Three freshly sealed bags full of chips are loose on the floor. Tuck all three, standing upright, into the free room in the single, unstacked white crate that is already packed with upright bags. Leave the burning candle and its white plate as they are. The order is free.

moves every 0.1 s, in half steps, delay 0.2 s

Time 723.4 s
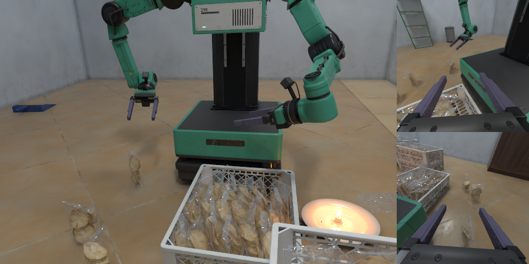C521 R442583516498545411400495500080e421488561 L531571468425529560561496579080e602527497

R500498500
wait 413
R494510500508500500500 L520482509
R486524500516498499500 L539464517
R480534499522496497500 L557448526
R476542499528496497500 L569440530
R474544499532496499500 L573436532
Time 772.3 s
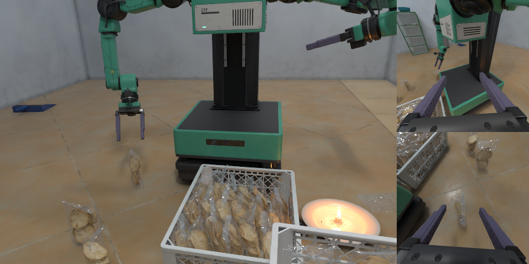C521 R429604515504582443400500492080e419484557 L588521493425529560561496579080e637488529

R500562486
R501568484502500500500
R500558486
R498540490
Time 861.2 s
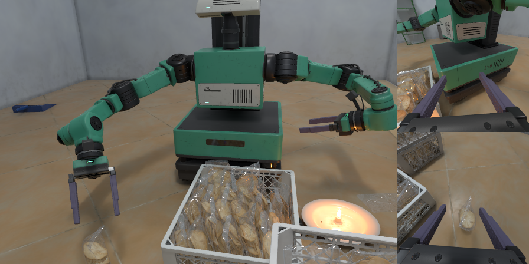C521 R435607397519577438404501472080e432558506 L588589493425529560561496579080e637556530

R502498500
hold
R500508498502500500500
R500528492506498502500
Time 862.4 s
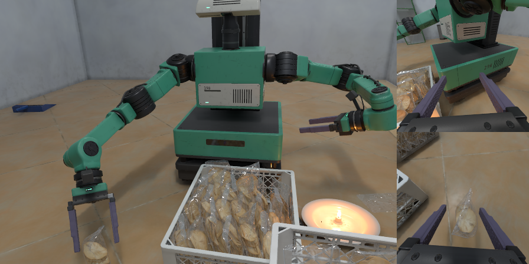C521 R434624393518582445404501471080e448561492 L588589493425529560561496579080e637556530

R500498500500500500460
R500498500500500500460
R502496500500500500460
R500496502500502500460
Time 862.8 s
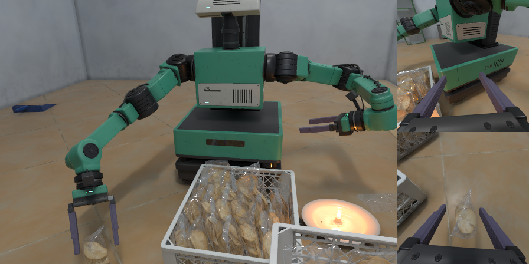C521 R434625393517582445404500471080e450561491 L588589493425529560561496579080e637556530

R500498502500500500490
R500500502500500500490
R500498500500500500490
R500498502500500500490
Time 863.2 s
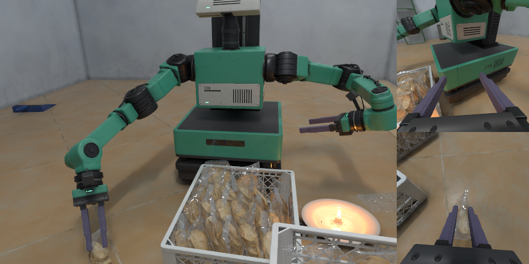C521 R434625393517582445404500471024e450561491 L588589493425529560561496579080e637556530

R502498500498500500492
R500500502498500500493
R500498502500500500500
hold
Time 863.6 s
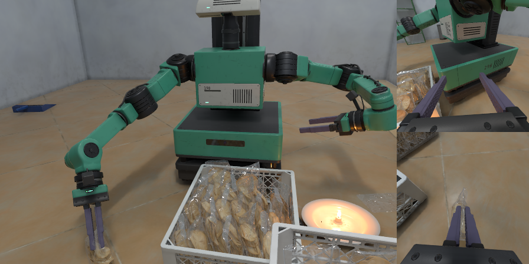C521 R434625393517582445404500471008e449561492 L588589493425529560561496579080e637556530

hold
hold
hold
hold
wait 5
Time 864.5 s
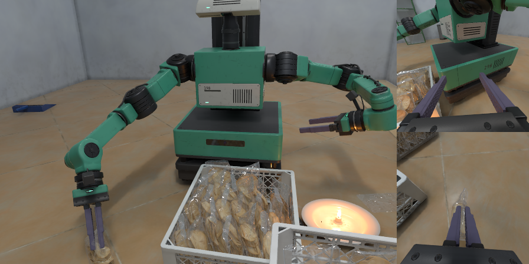C521 R434625393517582445404500471009e449561492 L588589493425529560561496579080e637556530

hold
hold
hold
hold
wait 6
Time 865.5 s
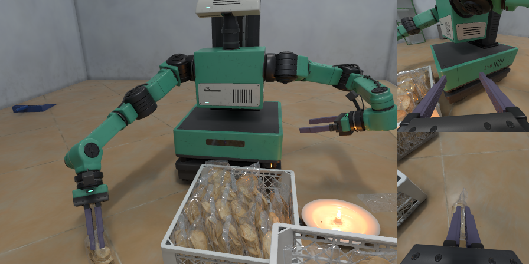C521 R434625393517582445404500471008e449561492 L588589493425529560561496579080e637556530

hold
hold
hold
hold
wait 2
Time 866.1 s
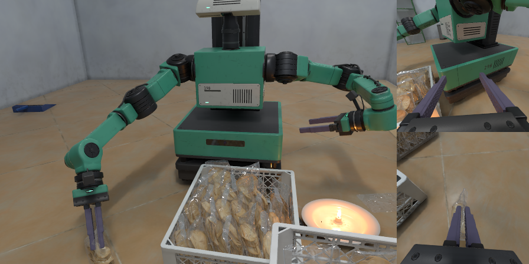C521 R434625393517582445404500471008e449561492 L588589493425529560561496579080e637556530

hold
hold
hold
hold
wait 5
